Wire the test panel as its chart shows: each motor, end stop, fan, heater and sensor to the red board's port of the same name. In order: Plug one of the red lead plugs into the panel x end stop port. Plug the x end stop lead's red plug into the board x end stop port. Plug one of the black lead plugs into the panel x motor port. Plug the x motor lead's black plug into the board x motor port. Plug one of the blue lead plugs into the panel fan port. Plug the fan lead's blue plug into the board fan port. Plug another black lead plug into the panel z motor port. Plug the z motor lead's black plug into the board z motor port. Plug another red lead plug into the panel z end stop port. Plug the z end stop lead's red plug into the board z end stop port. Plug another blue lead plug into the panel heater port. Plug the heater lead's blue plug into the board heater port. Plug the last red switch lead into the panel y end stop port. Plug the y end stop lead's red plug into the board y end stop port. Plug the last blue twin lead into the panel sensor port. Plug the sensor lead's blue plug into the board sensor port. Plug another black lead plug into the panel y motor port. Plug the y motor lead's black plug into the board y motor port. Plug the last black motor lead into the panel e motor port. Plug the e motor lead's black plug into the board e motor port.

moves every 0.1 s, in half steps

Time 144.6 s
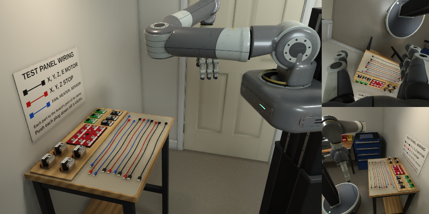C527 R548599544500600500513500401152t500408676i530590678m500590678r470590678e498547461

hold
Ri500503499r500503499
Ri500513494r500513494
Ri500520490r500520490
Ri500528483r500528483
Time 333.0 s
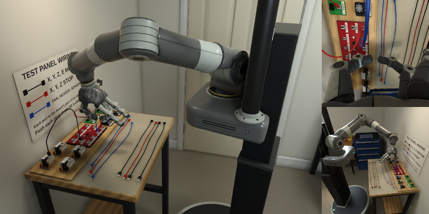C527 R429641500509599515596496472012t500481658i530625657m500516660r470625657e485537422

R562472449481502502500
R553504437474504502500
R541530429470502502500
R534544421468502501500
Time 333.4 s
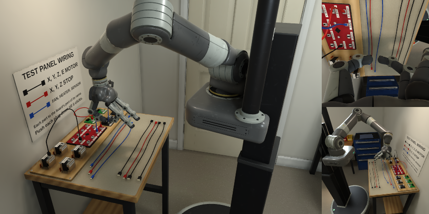C527 R440640486506600497596494472012t500481658i530625657m500516660r470625657e492525421

R532548420467504503500e498484517
R531548422469502504500
R533550423469502504500
R533550423466504505500
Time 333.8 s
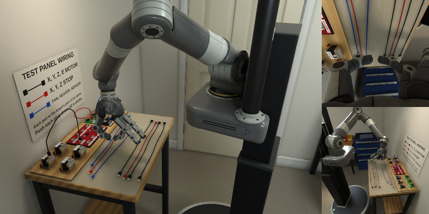C527 R447651468503597475595490472012t500481658i530625657m500516660r470625657e492522424

R533550423466504505500
R531548426469502504500
R526542437473502504500e475518518
R518532451478502504500
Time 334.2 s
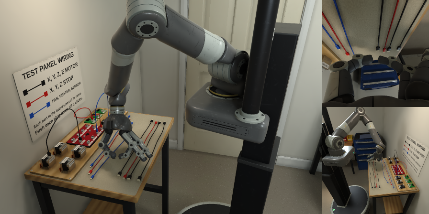C527 R454661452498589454595487472012t500481658i530625657m500516660r470625657e487524429

R515522467485502503500
R509512482490500502500
R505506491
hold
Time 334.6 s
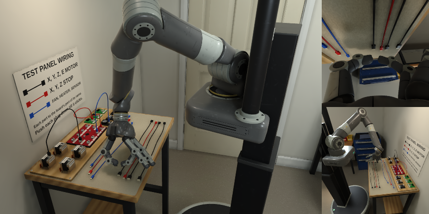C527 R456664446497585447595487473012t500481658i530625657m500516660r470625657e485525431

hold
hold
R501520503
R501540503501500503500
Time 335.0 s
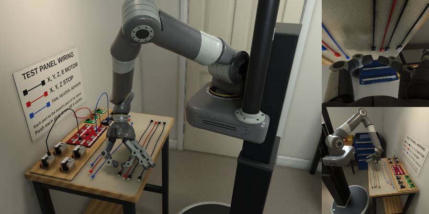C527 R456667447497585447595487473012t500481658i530625657m500516660r470625657e484527431

R501540503
R502530501
R500518500
R499512502
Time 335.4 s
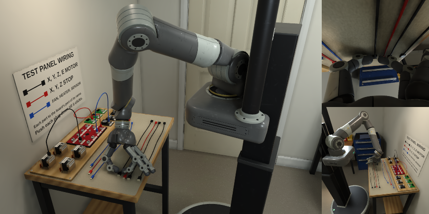C527 R456673447496585447596488473011t500482658i530625657m500516660r470625657e481532432

hold
hold
Rt500503501m500496500
R503502504t500504501m500495500
Rm500495500
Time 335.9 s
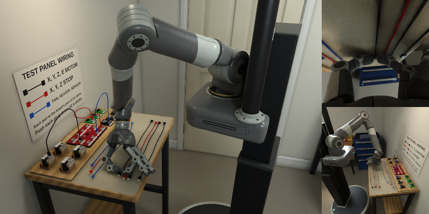C527 R455673447496585447596488473006t500484657i530625657m500514660r470625657e480533432

Rt500504500m500495500
R504504502t500500499i500499501m500497498r500499501
Ri500494505r500494505
Ri500493506r500493506
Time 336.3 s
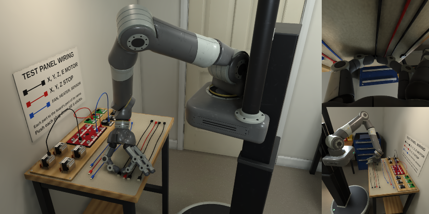C527 R455673447496585447596488473005t500484657i530623658m500513660r470623658e480533432

Ri500492506r500493506
Ri500492506r500493505
Ri500493505
hold
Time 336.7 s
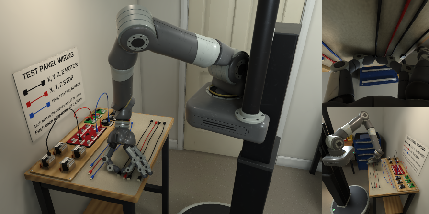C527 R456673447496585447596488473006t500484657i530614665m500513660r470614665e480533432

Ri500497502r500497502
R504502502t500502500i500499501m500496498r500498501
R504494502t500506498i500497502m500491495r500497502e504500493
R502486501t500510495i500494504m500485491r500495504
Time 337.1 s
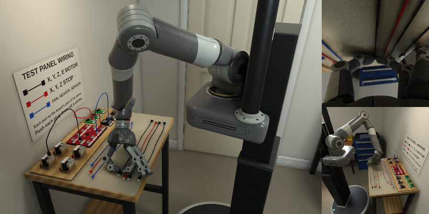C527 R456672447496585448596488473005t500484658i530611667m500512660r470611667e481533431

R500476500i500492505m500485491r500492505
R500472500t500506496i500492505m500490494r500492505
R500476500t500505497i500492505m500492496r500493504
R500484500i500492504r500493504
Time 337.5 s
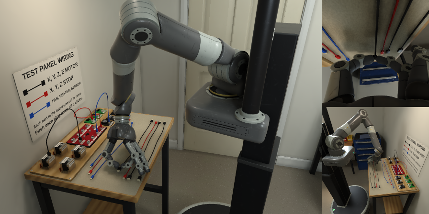C527 R456667447496585447595488473005t500484658i530603672m500512660r470603672e483528431

R500492500r500494503
Ri500496502
Ri500497501r500497501
Ri500497501r500497501
R498498499502500501500
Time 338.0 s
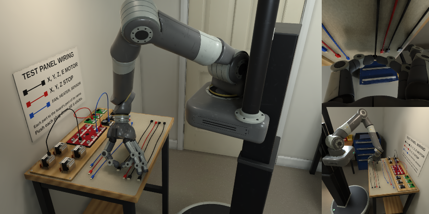C527 R456666447496585448595488473005t500484658i530595676m500512660r470595676e484527431

R488488496513498497500
R475476492523498494500
R466468487530498493500
R463466488535498493500t500507496m500490495
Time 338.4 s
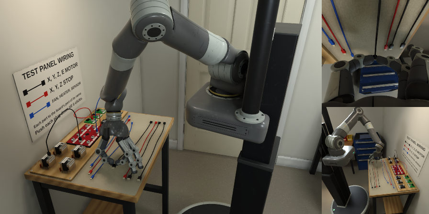C527 R450661446500593463595489472005t500484658i530594676m500512660r470595676e491524423

R462466487538498492500t500508495m500488493e563500431
R461466484538496492500t500509494m500486492e556512434
R461466484536496491500t500510494m500484491e548518442
R462468487535498493500t500511493m500483490
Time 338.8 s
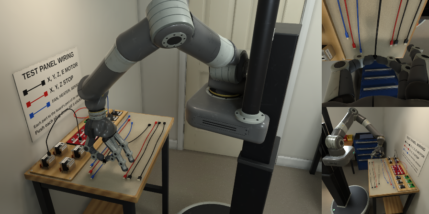C527 R442654444507599489595490472005t500484658i530594676m500512660r470595676e503525410

R461470489535498493500
R461470489536498491500t500513492m500482489
R458474490538496492500
R457478491537496494500
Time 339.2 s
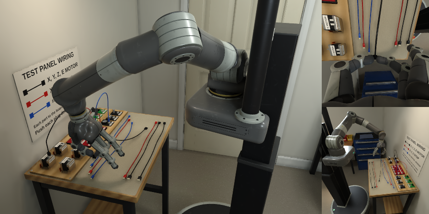C527 R435648442512598513595492471005t500484658i530594676m500512660r470595676e507533401

R455484495535498493500
R453490500535498493500
R451500504536496491500
R450506506535496493500
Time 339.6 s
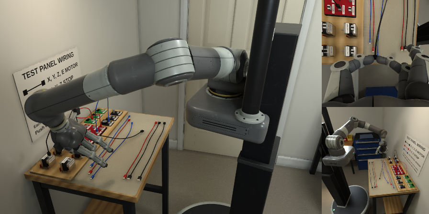C527 R423646443518589541596494471005t500484658i530594676m500512660r470595676e503547399

R446512508530498493500
R443514514523498494500
R444514516513498497500
R450512515504500500500
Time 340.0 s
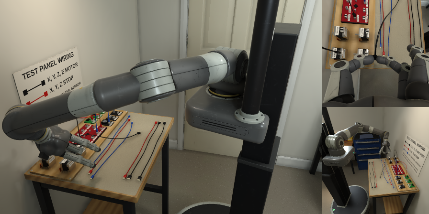C527 R411648446521581554596494471005t500484658i530594676m500512660r470595676e492561404

R463508510t500511493m500484491r500499500
R476506508t500512492m500483490
R487504503t500511493m500484491
Rt500508495i500499501m500489495
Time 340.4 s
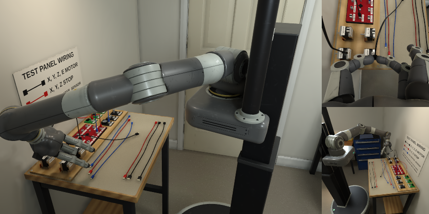C527 R406650447521581554596495471005t500484658i530594676m500513660r470594676e486564409

Rt500506496m500492496
hold
hold
Ri500500499
R501500503
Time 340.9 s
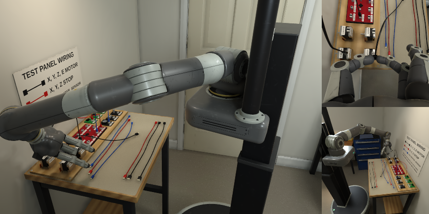C527 R406650447521581554596495471005t500485658i530593677m500513661r470594676e487564409

R500510518504498500500
R498520530508498497500
R501524525
R502518514503500499500
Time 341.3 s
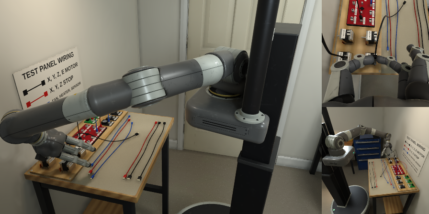C527 R406653452521579557596494472005t500485658i530594676m500513661r470594676e485567410

R504512506
R501508503
hold
R500502500499500502500
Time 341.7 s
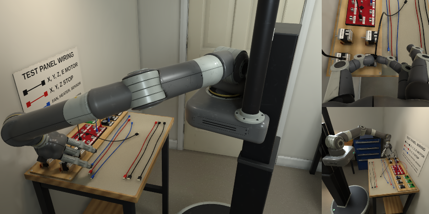C527 R407655452521579558596495472005t500485658i530594676m500513661r470594676e485569410

R501502498490500506500
R500500496479500510500
R501498494474500511500i500501500m500490495r500501500
R501498494471500512500t500507496m500488494
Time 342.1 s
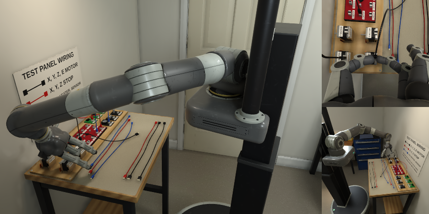C527 R406655452516587547596497472005t500485658i530594676m500513661r470594676e488562408

R500498496471500512500t500509495m500486492
R500498496474500511500t500510494m500484491
R498498495474500511500t500507496i500499501m500489494r500499501
R498498495474500511500t500506496m500490494r500499500
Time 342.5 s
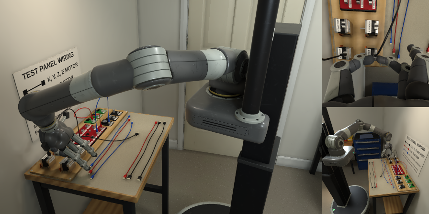C527 R406655450508595529596500473005t500485658i530595676m500513661r470595676e490552408

R501500498485500508500t500506497m500491495
hold
Rr500501500
R500500500
